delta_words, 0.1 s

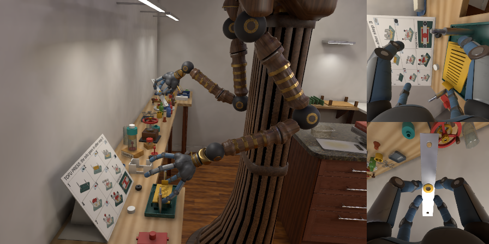R -154 402 1837, -68 64 36, -74 -59 -33, 44, tips 0 -32 178, 33 2 178, 2 32 177, -31 -2 177. L -85 630 1040, -86 51 5, 39 59 70, 178, tips 0 107 179, 91 0 183, 0 -91 183, -107 -5 179. Base. Camera 1659, 1 33 95, 100 -4 0

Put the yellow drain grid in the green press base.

R up 1 tipaway 0 close 15t502513494i482487491m487485493r514512493 L down 2 tipaway 0 close 15t500490503i500500500m500499499r515511504 B500500500
